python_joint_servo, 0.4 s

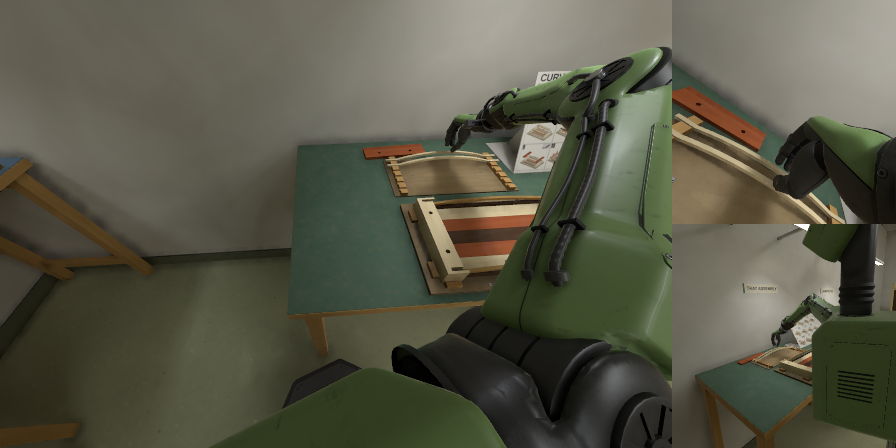R joints -55 124 55 18 138, 580 -638 91, 15 -5 -99, 93 -32 16, 13, tips 15 33 124, 23 62 126, 6 61 125, -10 40 65. Torso joints 619. Base. Head -23 52. Camera 120 -30 508, 57 -24 -78, -39 -92 0
arm.servo_j([-0.959, 2.156, 0.963, 0.319, 2.411])
arm.gripper.move(0.013)
arm.move_thumb(0.015, 0.033, 0.124)
arm.move_index(0.023, 0.062, 0.126)
arm.move_middle(0.006, 0.061, 0.125)
arm.move_ring(-0.010, 0.040, 0.065)
torso.move(0.619)
base.move(0.000, 0.000, 0.000)
head.move(-0.399, 0.899)

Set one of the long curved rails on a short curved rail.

arm.servo_j([-0.949, 2.155, 0.956, 0.333, 2.408])
arm.move_middle(0.006, 0.060, 0.125)
torso.move(0.596)
